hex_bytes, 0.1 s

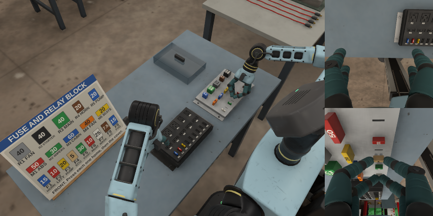R 323 968 753, -31 89 -34, 75 0 -67, 15, tips 19 -16 130, 19 15 130, -19 7 128, -19 -7 128. L -55 772 367, 0 100 0, 66 0 75, 112, tips 19 66 131, 19 -66 131, -19 -66 131, -19 66 131. Base. Camera 1026, -1 82 58, 100 2 0

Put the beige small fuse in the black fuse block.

6EB7F68207EE81580AFFF800800800800800800800800800800800800800800800800800800000800800800800800800800800800800800800800800800
